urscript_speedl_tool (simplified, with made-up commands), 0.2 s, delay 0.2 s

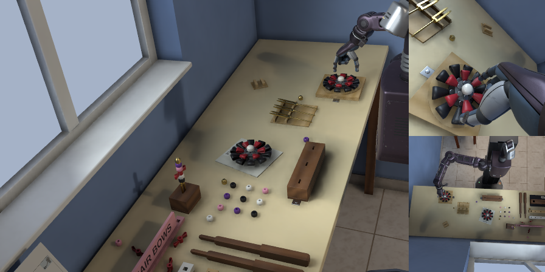R 420 935 1742, 14 99 -8, -86 16 48, 45, tips 13 4 105, 13 88 104, 5 37 62, -8 34 55, -18 33 50. Base. Camera 1021, -7 55 83, 99 13 0

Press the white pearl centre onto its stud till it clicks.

speedl(in_tool([-0.045, -0.030, -0.046, -0.19, -0.01, 0.01]), a=5)
rq_move(125)
set_thumb([0.000, 0.000, 0.000])
set_index([0.000, -0.007, -0.004])
set_middle([0.000, 0.000, 0.000])
set_ring([0.000, 0.000, 0.000])
set_little([0.000, 0.000, 0.000])
set_base([0.000, 0.000, 0.00])
